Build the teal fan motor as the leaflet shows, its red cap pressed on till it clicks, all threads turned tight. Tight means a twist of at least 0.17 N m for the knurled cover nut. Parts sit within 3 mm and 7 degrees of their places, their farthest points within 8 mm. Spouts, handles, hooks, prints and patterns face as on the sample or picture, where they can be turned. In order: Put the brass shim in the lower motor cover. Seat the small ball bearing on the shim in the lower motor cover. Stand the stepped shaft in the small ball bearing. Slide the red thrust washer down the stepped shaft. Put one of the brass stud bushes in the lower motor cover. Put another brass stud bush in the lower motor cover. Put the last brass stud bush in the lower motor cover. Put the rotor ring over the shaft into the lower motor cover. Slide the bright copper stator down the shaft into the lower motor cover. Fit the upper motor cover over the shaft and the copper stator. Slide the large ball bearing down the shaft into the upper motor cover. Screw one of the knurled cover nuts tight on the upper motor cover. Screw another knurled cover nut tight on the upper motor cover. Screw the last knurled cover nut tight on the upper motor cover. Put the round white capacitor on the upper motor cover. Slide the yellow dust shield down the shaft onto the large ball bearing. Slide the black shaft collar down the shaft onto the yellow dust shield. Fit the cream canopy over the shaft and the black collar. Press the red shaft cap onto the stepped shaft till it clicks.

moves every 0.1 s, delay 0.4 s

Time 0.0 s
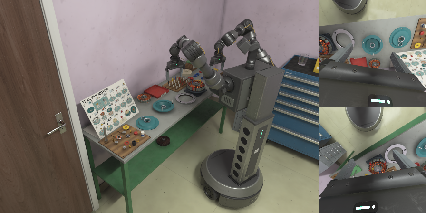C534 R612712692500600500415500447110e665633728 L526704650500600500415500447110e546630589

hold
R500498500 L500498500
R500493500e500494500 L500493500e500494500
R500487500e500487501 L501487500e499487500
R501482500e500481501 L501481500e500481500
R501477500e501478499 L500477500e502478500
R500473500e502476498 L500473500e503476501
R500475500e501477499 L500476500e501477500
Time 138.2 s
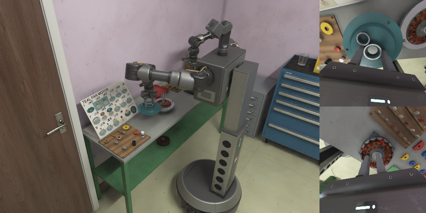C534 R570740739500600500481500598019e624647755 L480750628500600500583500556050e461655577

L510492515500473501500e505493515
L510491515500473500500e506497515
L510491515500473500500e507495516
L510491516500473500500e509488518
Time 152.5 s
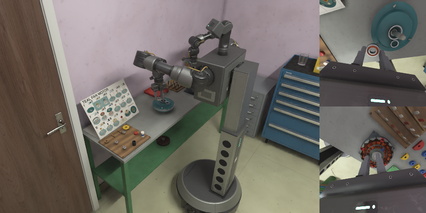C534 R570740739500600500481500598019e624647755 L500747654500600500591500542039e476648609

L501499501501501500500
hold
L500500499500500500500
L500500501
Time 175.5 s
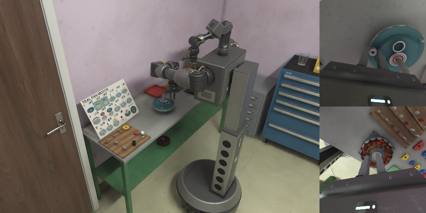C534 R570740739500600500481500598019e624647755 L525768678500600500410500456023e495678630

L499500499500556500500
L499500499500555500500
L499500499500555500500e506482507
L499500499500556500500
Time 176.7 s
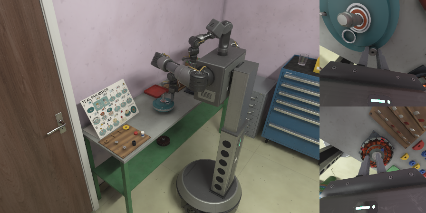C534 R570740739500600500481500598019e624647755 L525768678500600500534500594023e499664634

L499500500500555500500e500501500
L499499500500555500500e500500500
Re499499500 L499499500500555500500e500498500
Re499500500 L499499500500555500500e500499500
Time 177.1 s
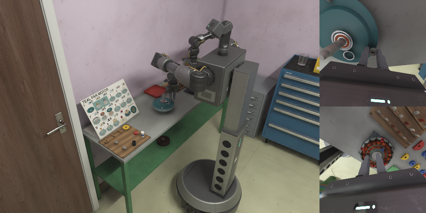C534 R570740739500600500481500598019e624647755 L525768677500600499592500540023e499664634

L499499500500555499500e498501500
L500499500500555499500e499500499
Re500500500 L500499500500555500500e500500500
L500499500500555500500e501498501
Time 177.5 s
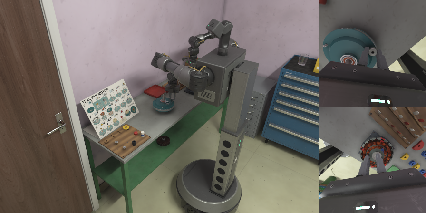C534 R570740739500600500481500598019e624647755 L525768677500600500592500460023e499664634

L500499500500555500500e501497501
L500499500500555500500
L500499500500555500500
L500499500500541500500
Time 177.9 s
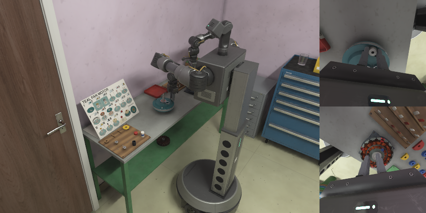C534 R570740739500600500481500598019e624647755 L525768678500600500534500406023e499665634

L500499499499519500500
L500499499500505500500
hold
L500499499500500500510
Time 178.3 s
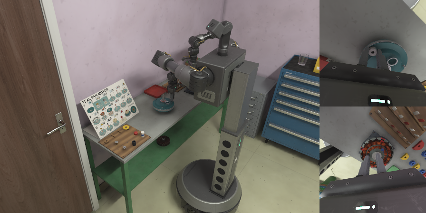C534 R570740739500600500481500598019e624647755 L525768678500600500457500410023e500661635

L500499499500500500508
hold
hold
hold
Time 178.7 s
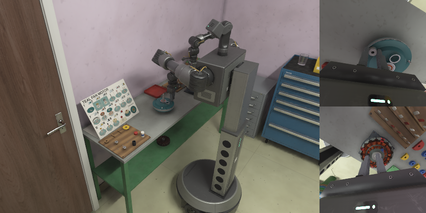C534 R570740739500600500481500598019e624647755 L525768678500600500448500414023e501660636

L500500500500485500500
L500501500500464500500
L499501500500450500500
L499501500500446500500
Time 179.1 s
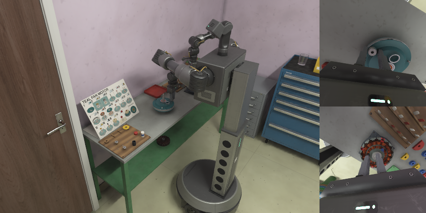C534 R570740739500600500481500598019e624647755 L525768677500600500448500414031e501660635

L500500500500445500500
L501500500500446500500
L500500499500446500500
L500500499500445501500
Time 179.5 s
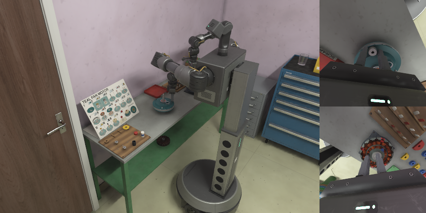C534 R570740739500600500481500598019e624647755 L525768678500600500511500401031e498665634

L500500500500445501500
L500500500500446500500
L500500500500445500500e499507498
L500500500500445500500e500499500
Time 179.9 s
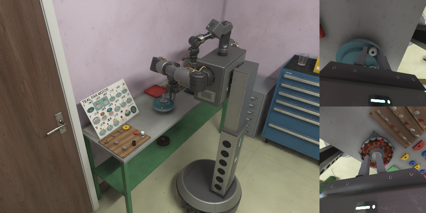C534 R570740739500600500481500598019e624647755 L525768677500600500573500432031e496670632

L500500500500446500500e500499500
L500500500500445501500e500501499
L500500500500445501500e500500499
L501500499500445500500e500498500
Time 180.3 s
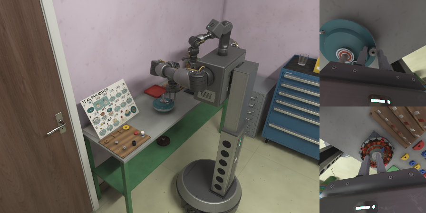C534 R570740739500600500481500598019e624647755 L525768678500600500600500507031e496676631

L500500499500446500500e499499499
L500500500500445500500e500499500
L500500500500445500500e500502500
L500499500500446500500e500501500
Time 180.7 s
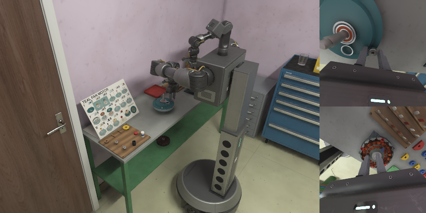C534 R570740739500600500481500598019e624647755 L525768678500600500564500577031e496676631

L500500500500445500500e500499500
L500500500500445501500e502499502
L501500500500446500500e500500500
L501499500500446500500e500501500
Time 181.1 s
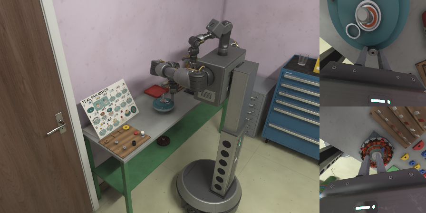C534 R570740739500600500481500598019e624647755 L525768678500600500488500599031e496675631

L499499499500445500500e500498501
L500500499500445500486e500500500
L500500500500445500500e499504498
L500500500500446500500
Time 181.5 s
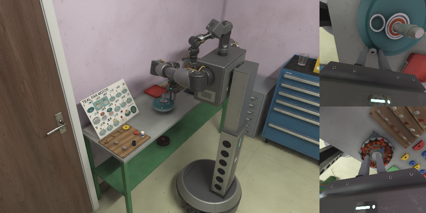C534 R570740739500600500481500598019e624647755 L525768678500600500420500559031e496675631

L500500499500460500500
L499500500500481500500
L499500500500509500500
L499500500500536500492e501488503
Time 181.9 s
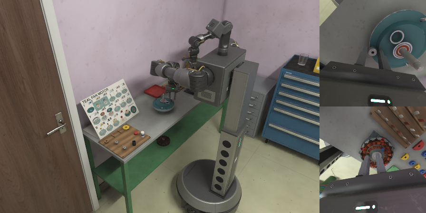C534 R570740739500600500481500598019e624647755 L525768678500600500402500483025e496676630

L499500500500551500500
L499500500500556500500
L499500500500556500500
L499500500500555500500e504484505
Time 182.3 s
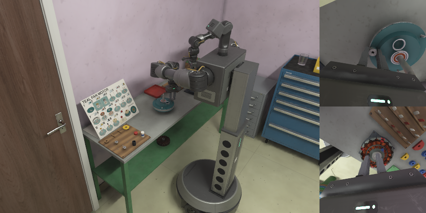C534 R570740739500600500481500598019e624647755 L525768678500600500405500470023e495678630

L499500500500556500500
L499500500500556500500
L499500500500555500500e507482507
L499500500500555500500e505488504
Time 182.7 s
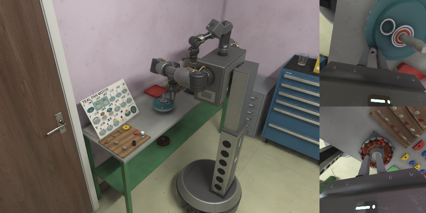C534 R570740739500600500481500598019e624647755 L525768678500600500413500548023e496673631

L499500500500555500500e503494502
L499500500500555500500e501498501
L499500500500555500500e499503500
Re499501500 L499500500500555500500e499501499
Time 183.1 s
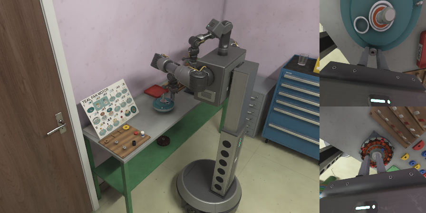C534 R570740739500600500481500598019e624647755 L525768678500600500476500597023e498665634

Re499500500 L499500500500555500500e500500500
Re499500500 L499500500500555500500e500499500
Re499500500 L499500500500555500500e499500499
Re500499500 L499500500500555500500e499501499
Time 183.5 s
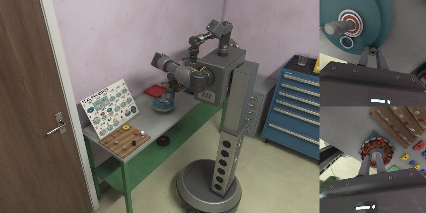C534 R570740739500600500481500598019e624647755 L525768678500600499555500584023e499665634

L499500500500555499500e499500500
L499500500500555499500e500498500
L499499500500555500500e500499500
L499499500500555500500e499501500
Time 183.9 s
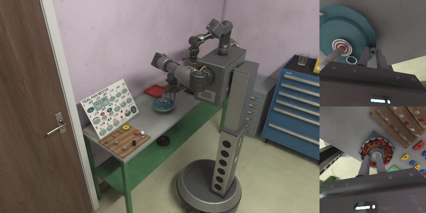C534 R571740739500600500481500598019e624647755 L525768678500600500600501507023e499665634

L499499500500555500500e500499500
Re499499500 L499499500500555500500e499500500
L499499500500555500500e501498500
L499499500500556500500e500499500
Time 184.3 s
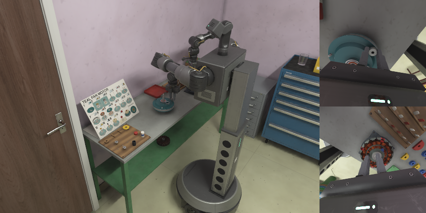C534 R571740739500600500481500598019e624647755 L525768678500600500580500440023e499664634

L499499500500555500500
L499499500500554500500
L499499500500541500500
L499499500500519500500
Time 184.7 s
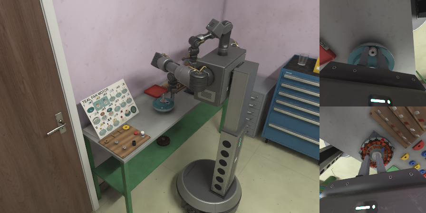C534 R570740739500600500481500598019e624647755 L525768678500600500511500401023e499664634

hold
hold
L499499500500499500510
L499499500500499500508
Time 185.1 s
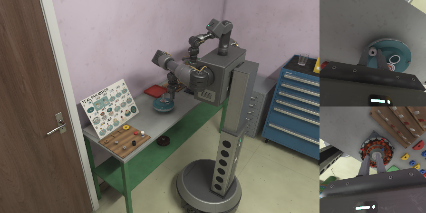C534 R571740739500600500481500598019e624647755 L525768678500600500447500415023e501661635

hold
hold
hold
L501500499500486500500
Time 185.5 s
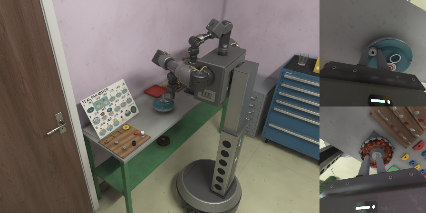C534 R570740739500600500481500598019e624647755 L525768678500600500446500416024e501660635

L501501499500464500500
L500501500500449500500
L499500500500445501500
L500500499500445500500
L500500500500445500500
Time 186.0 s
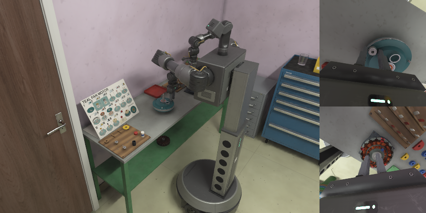C534 R570740739500600500481500598019e624647755 L525768678500600500453500412031e500661635

L500500500500445500500
L501500500500445500500
L500500500500444501500
L500500500500445501500
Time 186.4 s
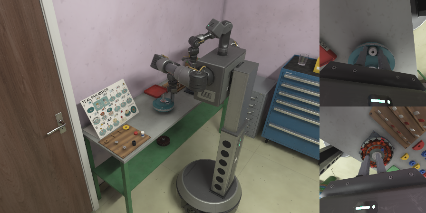C534 R570740739500600500481500598019e624647755 L525768677500600500529500404031e497668633

L500500500500445500500e500505500
L500500500500445500500e499498499
L500500499500445500500e500498501
L501500499500445500500e499498499
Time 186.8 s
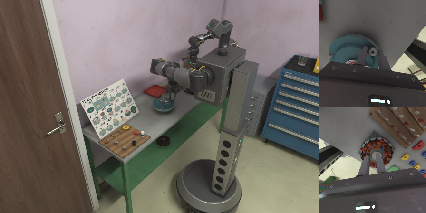C534 R570740739500600500481500598019e624647755 L525768678500600500590500456031e496674631

L500500500500444501500
L500500500500445501500e502501502
L500500500500445500500e500499500
L500499500500445500500e499497499
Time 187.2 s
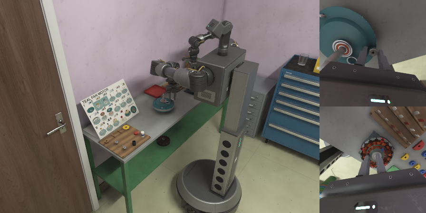C534 R570740739500600500481500598019e624647755 L525768677500600500594500535031e496675631

L500500499500444500500e499498499
L500500500500445500500e500500500
L500500500500445500500e500501500
L500500500500445500500e500502500
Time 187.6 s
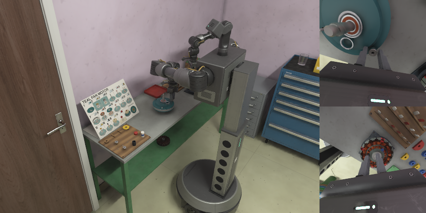C534 R570740739500600500481500598019e624647755 L525768678500600500538500592031e496676631

L500500500500445501500e502499502
L500500500500445501500e502499502
L501499499500445500500e499499499
L500499499500445500486e500502500
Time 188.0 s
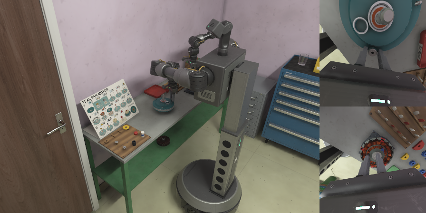C534 R570740739500600500481500598019e624647755 L525768678500600500458500591031e496676631

L500500500500444500500e500505499
L500500500500445500500e499503498
L500500500500459500500e500500500
L499499500500481500500
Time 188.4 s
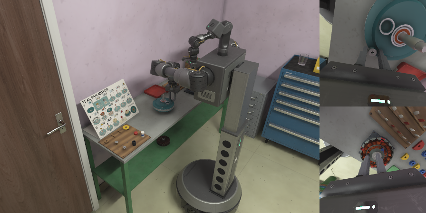C534 R570740739500600500481500598019e624647755 L525768677500600500405500532031e496676631

L499499500500509500500
L499499500500536500492e502488504
L499499500500552500500
L499499500501556500500
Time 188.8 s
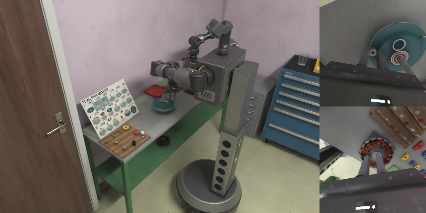C534 R570740739500600500481500598019e624647755 L525768677500600499409500459023e496677631

L499499500500556500500
L499499500500555500500
L499499500500555500500
L500499500500555500500
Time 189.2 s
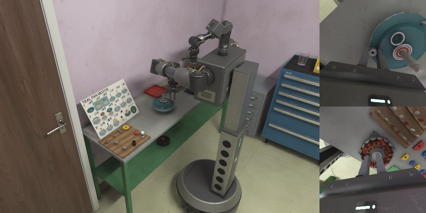C534 R570740739500600500481500598019e624647755 L525768677500600499400500498023e496673632

L500499500500555500500
Re500499500 L500499500500555500500e502494502
L500499500500555500500e501498501
Re500499500 L500499500500555500500e500499500
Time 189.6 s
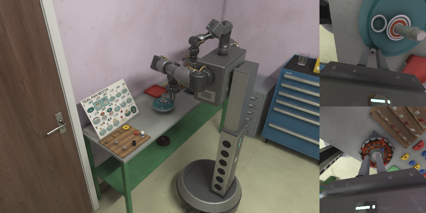C534 R570740739500600500481500598019e624647755 L525768677500600500438500579023e498666634

L500499500500556500500e499503500
L500499499500555500500
L500499499500555500500e500498501
L500499499500555500500e499500500
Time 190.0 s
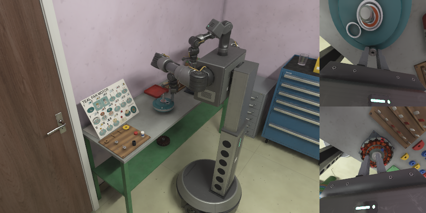C534 R570740739500600500481500598019e624647755 L525768678500600500505500600023e499665634

L499499499500555500500e499500500
L499499499499555500500e501500501
Re500501500 L499499499499556500500e500501500
L499499499500555500500e499499500
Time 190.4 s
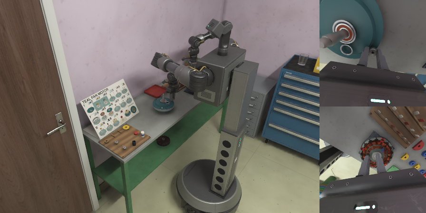C534 R570740739500600500481500598019e624647755 L525768678500600500576500565023e499664634

L499499499500555500500e499499500
L499499499500555500500e499500499
Re499499500 L499499499499555500500e500499500
L499499499499555500500e501499501
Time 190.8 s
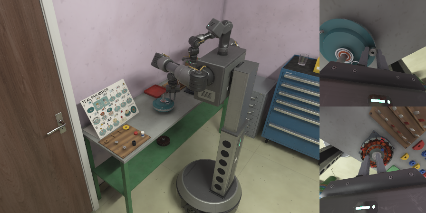C534 R571740739500600500481500598019e624647755 L525769678500600500599500488023e499665634

L499499499500555500500e500497501
L499499499500555500500e500497501
L499499500499555500500
L499499500499555500500
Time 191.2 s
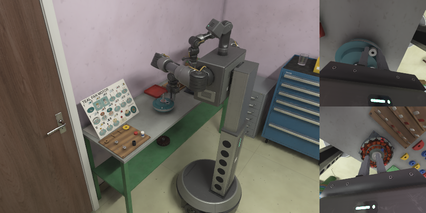C534 R570740739500600500481500598019e624647755 L525769678500600500559500420023e499665634

L499499500500541500500
L499499500500519500500
hold
hold
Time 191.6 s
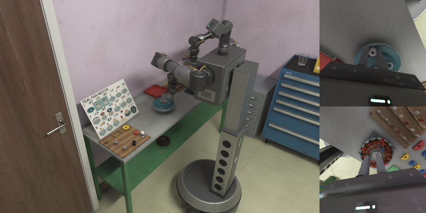C534 R570740739500600500481500598019e624647755 L525769678500600500482500402023e500663635

L499499500500500500510
L499499500500500500508
L500499500500499500500
L500500500500485500500
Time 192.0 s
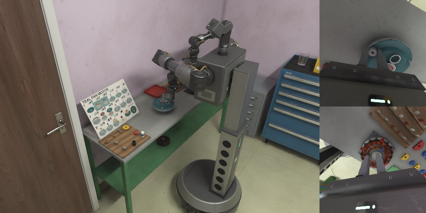C534 R570740739500600500481500598019e624647755 L525769677500600500447500415023e501660636

L500500500500465500500
L500500499500451500500
L500500499500447501500
L500500499500447501500
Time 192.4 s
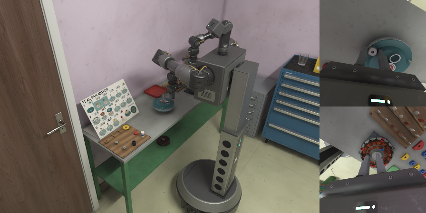C534 R570740739500600500481500598019e624647755 L525768678500600500448500415031e501660636

L500500500500447500500
L500500500500447500500
L500500500500447500500
L500500500500447500500
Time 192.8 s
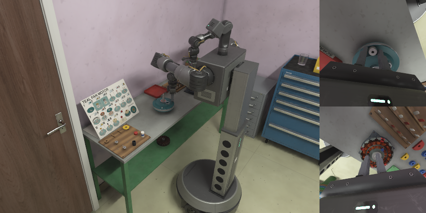C534 R570740739500600500481500598019e624647755 L525768677500600500508500400031e499665634

L500500499500446501500
L500500499500446501500e498508497
L500500500500447500500e499503499
L500500500500448500500e501499502
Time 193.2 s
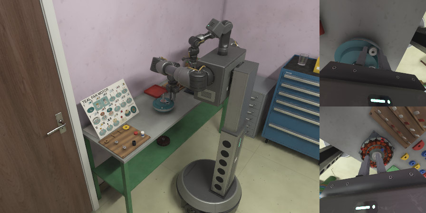C534 R570740739500600500481500598019e624647755 L525768678500600500582500443031e496673631

L500500500500447501500
L501500500500447501500e501501500
L500500499500446500500e501496502
L500499500500447500500e500498500
